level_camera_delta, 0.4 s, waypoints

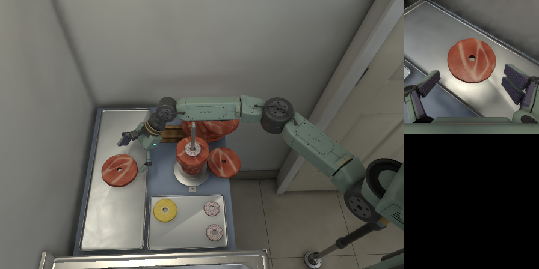R -217 1032 559, -55 76 -35, -60 -6 80, 120. Base. Camera 1089, 4 84 54, 100 -4 0

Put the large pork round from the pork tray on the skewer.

R477539485501500498500 B500500500
